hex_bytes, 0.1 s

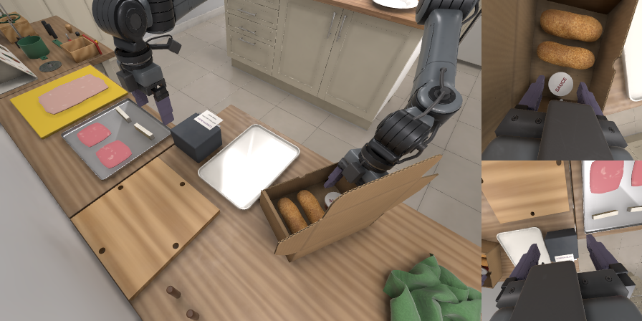R -219 377 454, -2 100 -1, -76 -1 65, 94. L 245 518 286, -28 95 -12, -38 1 93, 66. Base. Camera 1446, -1 79 61, 100 1 0

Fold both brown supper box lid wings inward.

8097AE7FC7E38A37A13BE8178027C381F80D7D54B6800800800
